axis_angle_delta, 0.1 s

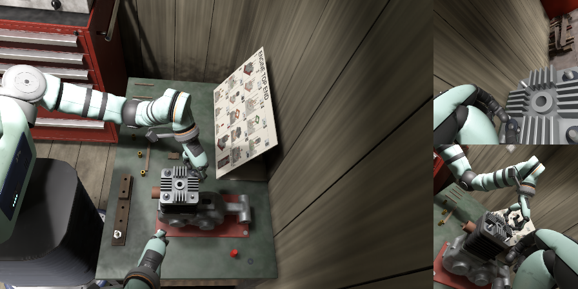R 475 -185 1081, 8 20 -98, 36 91 21, 15, tips 14 20 91, 14 58 92, 6 36 62. L 556 36 1037, -2 -5 -100, -71 70 -2, 7, tips 14 -25 91, 15 -51 92, 6 -38 53. Base. Camera 512 -331 1797, 12 51 -85, 99 -2 13

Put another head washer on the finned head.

right position: 0.0 0.0 0.0; gripper: 1.5; thumb: 0.0 0.0 0.0; index: 0.0 0.0 0.0; middle: 0.0 0.0 0.0
left position: 0.0 0.0 0.0; gripper: 0.8; thumb: 0.0 0.2 0.0; index: 0.0 -0.1 0.0; middle: 0.0 0.0 0.0
base: 0.0 0.0 0.0
